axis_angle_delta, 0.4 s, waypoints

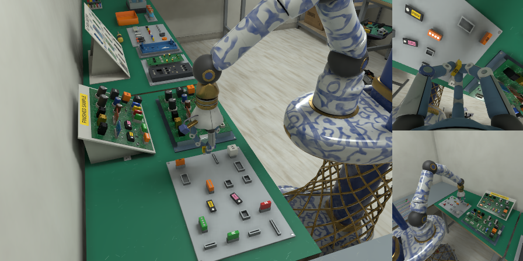R 519 122 101, 1 2 -100, 16 -99 -2, 4, tips 0 -13 146, 5 7 144, -7 7 144. Base. Camera 632 792 697, -10 -78 -62, -99 14 -2

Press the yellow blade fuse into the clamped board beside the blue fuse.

position: -1.5 -10.9 0.0; rotation: -0.99 0.13 -0.04 1.1; gripper: 0.9; thumb: 0.0 2.1 -1.2; index: -1.9 -1.4 -1.6; middle: 1.9 -1.3 -1.5
base: 0.1 0.0 0.0
